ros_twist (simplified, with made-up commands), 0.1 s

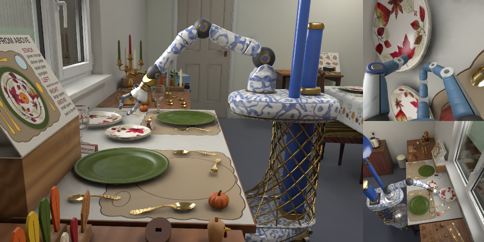R 748 -3 66, 56 -1 -83, -83 2 -56, 24, tips 0 -45 147, 7 4 146, -7 4 146. Base. Camera 477 1662 457, -1 -97 -25, -100 0 2

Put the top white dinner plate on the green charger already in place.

twist: {linear: {x: 0.041, y: -0.020, z: -0.083}, angular: {x: 0.00, y: 0.00, z: 0.00}}
gripper: {position: 0.022}
thumb: {thumb_x: 0.000, thumb_y: 0.000, thumb_z: 0.000}
index: {index_x: 0.000, index_y: 0.000, index_z: 0.000}
middle: {middle_x: 0.000, middle_y: 0.000, middle_z: 0.000}
cmd_vel: {linear: {x: 0.000, y: 0.000}, angular: {z: 0.00}}
